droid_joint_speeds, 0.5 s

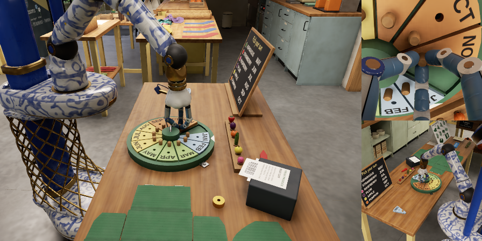R joints 15 43 3 89 4 48 -56, 577 -95 47, 3 8 -100, 76 64 7, 7, tips 0 -12 146, 12 6 146, -8 5 146. Torso joints 504. Base. Camera 824 -860 527, -26 83 -50, 95 30 0

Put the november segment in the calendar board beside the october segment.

[-0.07, 0.00, -0.05, 0.00, -0.05, -0.01, 0.08, 0.94, 0.000, -0.021, 0.010, 0.026, 0.021, 0.016, -0.023, 0.008, 0.011, 0.000, 0.000, 0.000, 0.000]
